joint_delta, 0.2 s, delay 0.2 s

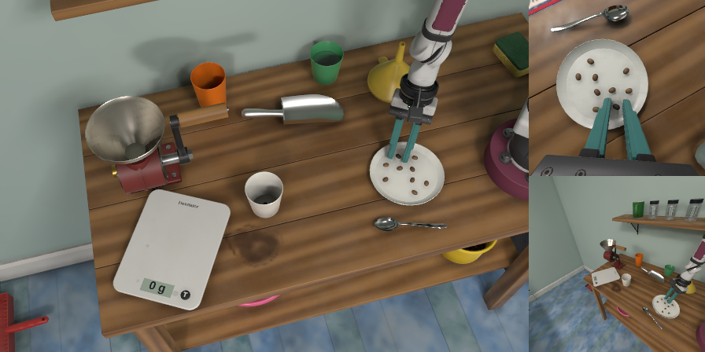R joints 82 34 141 -101 -24 -159, 116 -230 18, 34 7 -94, 19 -98 0, 18. Camera 779 -99 1040, -41 -29 -87, -52 86 -4

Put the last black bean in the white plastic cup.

R500502500505501495494
